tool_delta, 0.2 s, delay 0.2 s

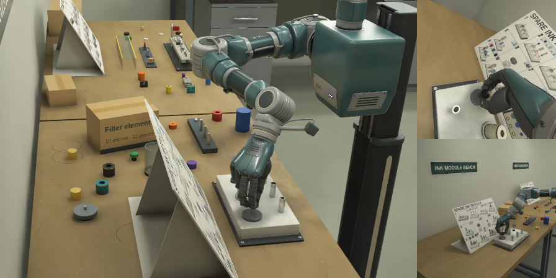R 136 723 1211, 0 100 -2, -52 -2 -86, 18, tips 15 31 124, 24 64 125, 7 64 125, -10 43 56, -22 42 51. Base. Camera 803, 2 43 90, 100 -5 0

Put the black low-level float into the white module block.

R499500509500500500486t501513496i499493498m500493497r500500499l500500500
